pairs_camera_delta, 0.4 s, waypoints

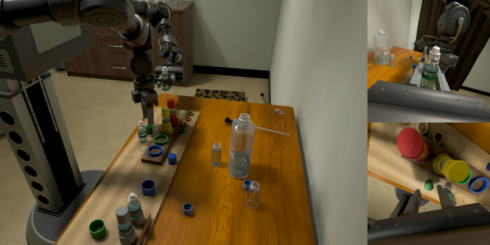R -126 -16 970, 1 84 55, 43 49 -76, 41. L -70 -140 998, -14 55 -83, -99 -6 12, 28. Base. Camera 590, -2 -84 -55

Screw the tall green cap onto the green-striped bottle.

R: position x=-1 y=+11 z=+6 | L: position x=+0 y=+0 z=+0 grip=-9 | base forward=+0 left=+0 turn_left=+0.0
